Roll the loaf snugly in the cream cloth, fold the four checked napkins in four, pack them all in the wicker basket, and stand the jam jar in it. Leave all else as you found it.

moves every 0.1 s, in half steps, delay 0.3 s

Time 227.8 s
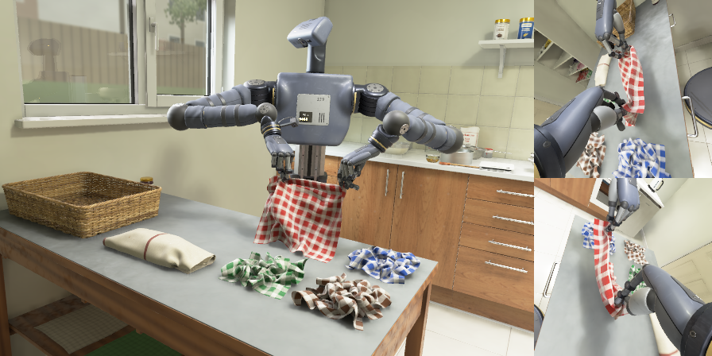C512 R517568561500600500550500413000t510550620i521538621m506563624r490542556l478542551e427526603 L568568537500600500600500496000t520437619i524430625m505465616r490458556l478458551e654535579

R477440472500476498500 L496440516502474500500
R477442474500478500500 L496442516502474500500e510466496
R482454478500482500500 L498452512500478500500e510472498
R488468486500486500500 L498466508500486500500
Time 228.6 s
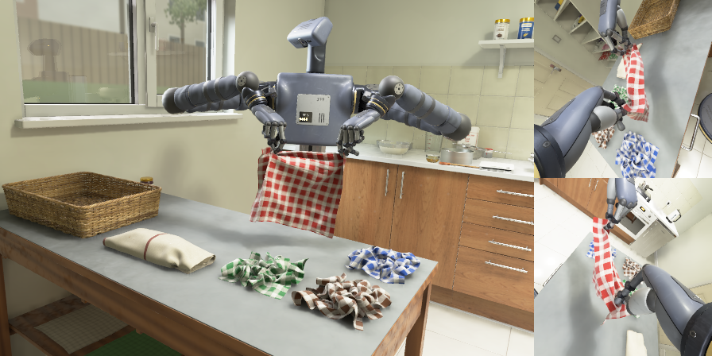C512 R509544550501600500575499433000t510550620i520538621m506563624r490542556l478542551e422513605 L567544543500600500595500531000t520437619i524430625m505465616r490458556l478458551e658524578

hold
hold
hold
hold
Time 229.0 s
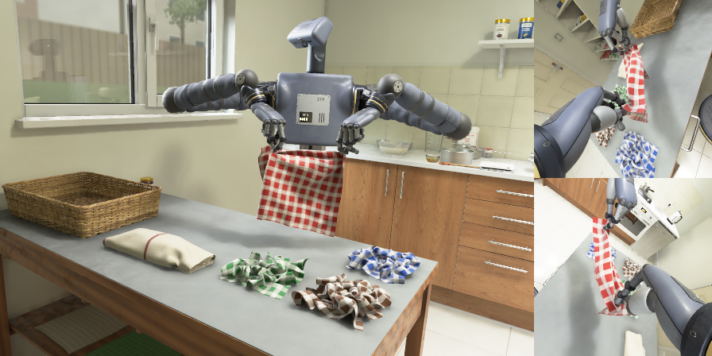C512 R508544550500600500575500434000t510550620i520538621m506563624r490542556l478542551e422513605 L567544544500600500595500533000t520437619i524430625m505465616r490458556l478458551e658524578

hold
hold
hold
hold
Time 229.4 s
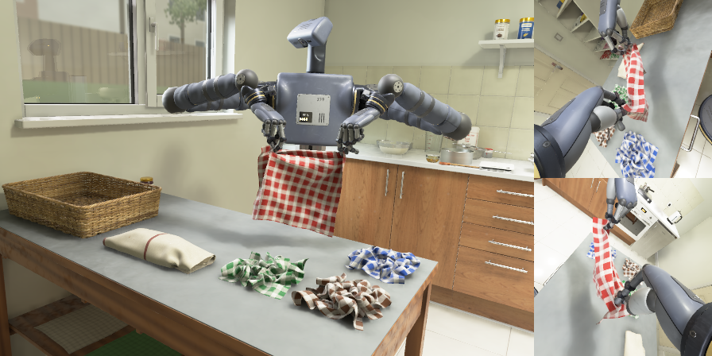C512 R508544550500600500575500434000t510550620i520538621m506563624r490542556l478542551e422513605 L567544544500600500595500533000t520437619i524430625m505465616r490458556l478458551e658524578

hold
hold
hold
hold
